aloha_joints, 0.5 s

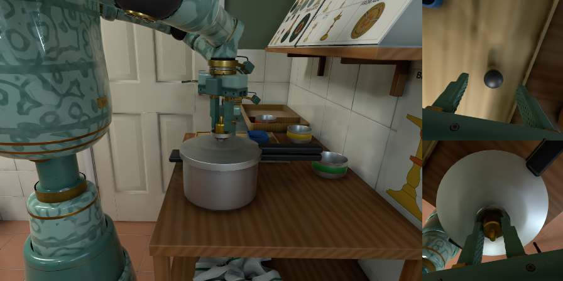R joints 81 15 -95 88 109 -99 52, 441 -27 1029, 0 -1 -100, 80 -60 1, 26. L joints 80 33 -116 76 -111 66 -151, 486 234 907, 0 0 -100, 0 -100 0, 70. Torso joints 469. Base. Camera 415 -646 1207, 0 94 -33, 100 0 1
[1.397, 0.567, -2.024, 1.327, -1.937, 1.151, -2.639, 0.64, 1.406, 0.256, -1.655, 1.537, 1.900, -1.726, 0.900, 0.24, 0.469, 0.000, 0.000, 0.000]

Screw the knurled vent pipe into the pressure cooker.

[1.398, 0.568, -2.024, 1.327, -1.937, 1.151, -2.639, 0.64, 1.502, 0.244, -1.785, 1.544, 1.929, -1.589, 1.993, 0.00, 0.468, 0.000, 0.000, 0.000]
